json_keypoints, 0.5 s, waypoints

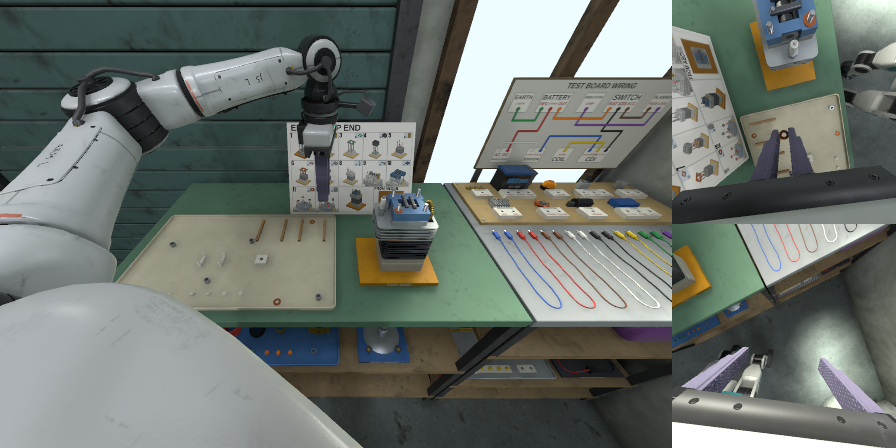R 405 -302 299, 0 0 -100, 0 -100 0, 128. L 494 321 203, -1 0 -100, -88 -48 1, 17. Base. Head 34 42. Camera 139 47 506, 62 42 -67, 56 -83 0
{"right": {"points": [404.9, -302.0, 418.9, 404.9, -228.1, 298.8, 404.7, -376.1, 298.9]}, "left": {"points": [495.1, 321.1, 323.1, 478.1, 312.3, 203.2, 510.4, 330.1, 203.0]}, "base": [0.0, 0.0, 0.000], "head": [0.593, 0.731]}

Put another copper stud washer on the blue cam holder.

{"right": {"points": [404.9, -302.5, 418.5, 404.9, -228.3, 298.6, 404.7, -376.3, 298.5]}, "left": {"points": [548.1, 220.3, 375.2, 538.7, 215.8, 255.2, 556.7, 224.4, 255.1]}, "base": [0.1, 0.1, 0.000]}
